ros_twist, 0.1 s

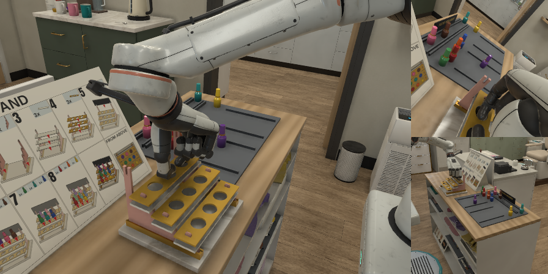R 590 181 104, 2 2 -100, -5 -100 -2, 2, tips 24 50 155, 26 82 157, 9 64 89, -14 61 80, -31 59 73. Base. Camera 299 673 509, 36 -79 -49, -90 -44 4

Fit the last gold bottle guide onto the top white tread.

twist: {linear: {x: 0.000, y: 0.000, z: 0.000}, angular: {x: 0.00, y: 0.00, z: 0.00}}
gripper: {position: 0.000}
thumb: {thumb_x: -0.001, thumb_y: -0.124, thumb_z: 0.061}
index: {index_x: -0.020, index_y: 0.100, index_z: 0.060}
middle: {middle_x: 0.000, middle_y: 0.000, middle_z: 0.000}
ring: {ring_x: 0.000, ring_y: 0.000, ring_z: 0.000}
little: {little_x: 0.000, little_y: 0.000, little_z: 0.000}
cmd_vel: {linear: {x: 0.000, y: 0.000}, angular: {z: 0.00}}
